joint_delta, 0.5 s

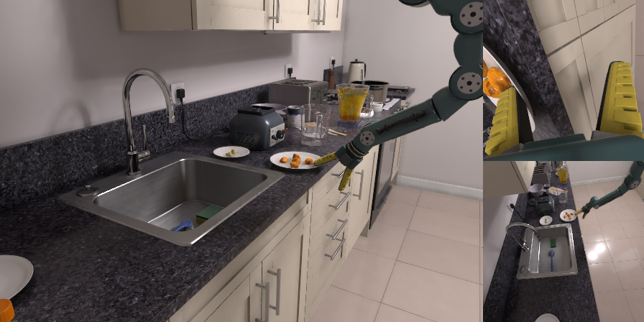R joints -83 -60 40 79 0 -22 90, 87 211 -23, 8 61 -79, -10 -78 -61, 92. Torso joints 610. Base. Camera -1133 -28 459, 85 40 -33, 43 -90 -1

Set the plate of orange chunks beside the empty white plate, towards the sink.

R494445474526489561515500 B500500500
